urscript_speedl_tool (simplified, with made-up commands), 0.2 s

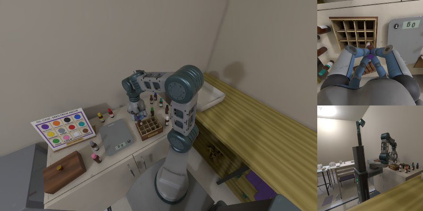R -132 571 459, 0 100 0, -95 0 30, 12, tips 0 -15 156, 16 0 157, 0 16 157, -15 0 157. Base. Camera 710, 0 71 70, 100 0 0

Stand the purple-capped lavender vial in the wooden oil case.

speedl(in_tool([-0.001, -0.002, 0.090, 0.00, 0.00, 0.00]), a=5)
rq_move(255)
set_thumb([0.000, -0.005, 0.006])
set_index([0.000, 0.000, 0.000])
set_middle([0.005, -0.004, -0.003])
set_ring([0.000, 0.000, 0.000])
set_base([0.000, 0.000, 0.00])
